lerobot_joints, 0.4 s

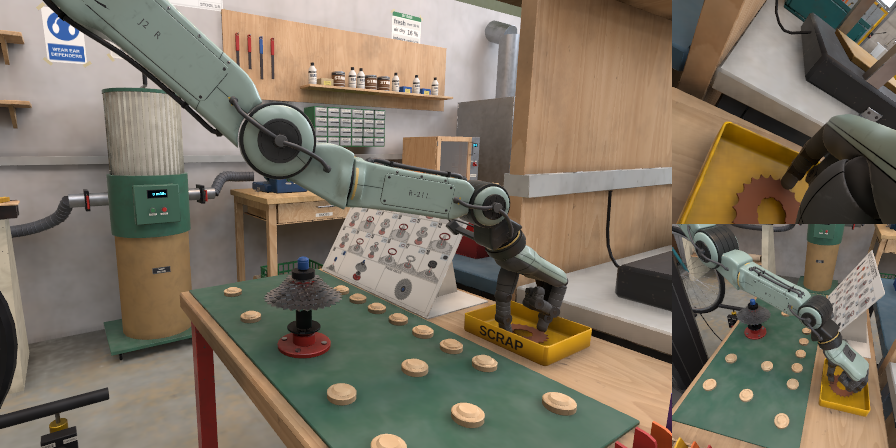R joints 2 41 39 1 -43 -2, 827 -8 22, 0 0 -100, 100 -1 0, 38, tips 19 16 149, 20 93 150, 8 53 76, -14 51 67. Torso joints 780. Base. Camera 288 -624 340, 27 95 -18, 96 -28 0
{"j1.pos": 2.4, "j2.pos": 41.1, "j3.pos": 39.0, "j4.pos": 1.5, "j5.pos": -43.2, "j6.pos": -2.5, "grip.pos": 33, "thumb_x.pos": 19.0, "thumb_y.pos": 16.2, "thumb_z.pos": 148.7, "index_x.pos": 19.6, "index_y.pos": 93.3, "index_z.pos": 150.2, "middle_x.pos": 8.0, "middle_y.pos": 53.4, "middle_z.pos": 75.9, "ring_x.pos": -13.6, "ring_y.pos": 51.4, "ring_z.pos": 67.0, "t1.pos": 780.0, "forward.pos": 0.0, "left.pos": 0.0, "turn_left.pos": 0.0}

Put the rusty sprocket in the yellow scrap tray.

{"j1.pos": 2.4, "j2.pos": 41.6, "j3.pos": 36.9, "j4.pos": 1.5, "j5.pos": -41.6, "j6.pos": -2.5, "grip.pos": 20, "thumb_x.pos": 20.8, "thumb_y.pos": 35.2, "thumb_z.pos": 146.2, "index_x.pos": 21.7, "index_y.pos": 74.3, "index_z.pos": 146.8, "middle_x.pos": 8.0, "middle_y.pos": 53.4, "middle_z.pos": 75.9, "ring_x.pos": -13.6, "ring_y.pos": 51.0, "ring_z.pos": 67.3, "t1.pos": 780.0, "forward.pos": 0.0, "left.pos": 0.0, "turn_left.pos": 0.0}
